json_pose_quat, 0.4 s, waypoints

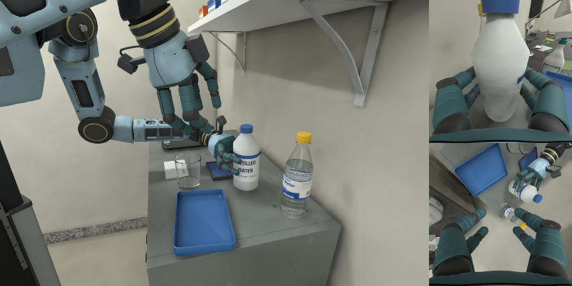R 432 229 288, 13 48 -87, -20 87 46, 45, tips 19 -31 131, 19 30 131, -19 30 131, -19 -30 131. L 431 446 105, 93 -32 -18, -33 -94 -5, 58, tips 19 36 130, 19 -38 131, -19 -39 131, -19 38 131. Camera 640 -81 387, -47 80 -38, 86 51 0
{"right": {"position": [0.432, 0.229, 0.288], "rotation": [0.087, -0.084, 0.962, 0.244], "gripper": 0.045, "thumb": [0.019, -0.031, 0.131], "index": [0.019, 0.030, 0.131], "middle": [-0.019, 0.030, 0.131], "ring": [-0.019, -0.030, 0.131]}, "left": {"position": [0.431, 0.446, 0.105], "rotation": [0.088, 0.754, -0.143, 0.635], "gripper": 0.058, "thumb": [0.019, 0.036, 0.130], "index": [0.019, -0.038, 0.131], "middle": [-0.019, -0.039, 0.131], "ring": [-0.019, 0.038, 0.131]}}

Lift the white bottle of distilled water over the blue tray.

{"right": {"position": [0.432, 0.228, 0.289], "thumb": [0.019, -0.031, 0.132], "index": [0.019, 0.031, 0.132], "middle": [-0.019, 0.031, 0.132], "ring": [-0.019, -0.031, 0.132]}, "left": {"position": [0.432, 0.354, 0.156], "rotation": [-0.040, 0.733, -0.217, 0.644], "gripper": 0.043, "thumb": [0.019, 0.009, 0.123], "index": [0.019, 0.007, 0.115], "middle": [-0.019, 0.006, 0.115], "ring": [-0.019, -0.007, 0.114]}}
